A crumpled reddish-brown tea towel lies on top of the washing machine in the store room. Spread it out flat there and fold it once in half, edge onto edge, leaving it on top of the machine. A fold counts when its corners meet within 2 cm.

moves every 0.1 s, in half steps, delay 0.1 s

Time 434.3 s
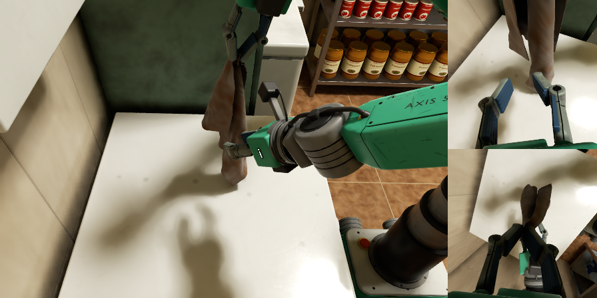C549 R508572363474597501595525520004e579543422 L511612351452567557577500564031e593522284

hold
hold
hold
hold
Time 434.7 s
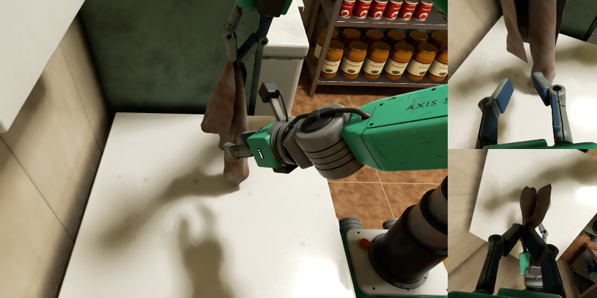C549 R508572363474597501595525520004e579543422 L511612351452567557576500564031e593522283

hold
hold
hold
hold
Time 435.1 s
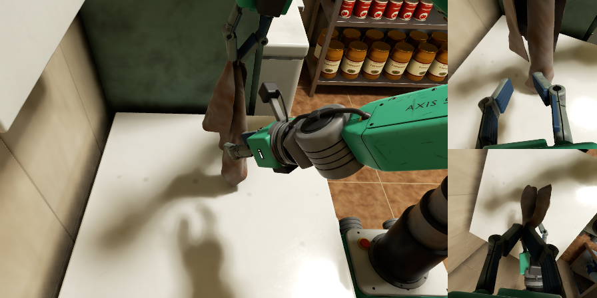C549 R508572363474597501595525520004e579543422 L511612351452567557576500564031e593522283

hold
hold
hold
hold
hold
